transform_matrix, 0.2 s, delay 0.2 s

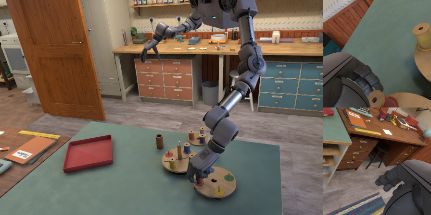R 350 -360 276, 0 0 -100, 100 0 0, 96, tips 15 -12 123, 26 105 124, 5 106 125, -16 106 122, -40 102 103. L 439 618 59, 2 0 -100, -100 -3 -2, 37, tips 14 -21 124, 23 -74 126, 5 -72 125, -12 -41 58, -28 -39 53. Base. Camera 747 1323 763, -22 -86 -45, -95 29 -9
right matrix: 0.000 1.000 0.000 0.350 1.000 0.000 0.000 -0.360 0.000 0.000 -1.000 0.276; gripper: 0.096; thumb: 0.015 -0.012 0.123; index: 0.026 0.105 0.124; middle: 0.005 0.106 0.125; ring: -0.016 0.106 0.122; little: -0.040 0.102 0.103
left matrix: 0.028 -0.999 0.020 0.439 -1.000 -0.028 -0.001 0.618 0.001 -0.020 -1.000 0.059; gripper: 0.037; thumb: 0.014 -0.021 0.124; index: 0.023 -0.074 0.126; middle: 0.005 -0.072 0.125; ring: -0.012 -0.041 0.058; little: -0.028 -0.039 0.053
base: 0.000 0.000 0.000

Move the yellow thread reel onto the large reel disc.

left matrix: 0.028 -0.999 0.021 0.439 -1.000 -0.028 -0.001 0.618 0.001 -0.021 -1.000 0.062; gripper: 0.043; thumb: 0.015 -0.018 0.124; index: 0.023 -0.076 0.126; middle: 0.005 -0.075 0.125; ring: -0.012 -0.040 0.065; little: -0.027 -0.038 0.058
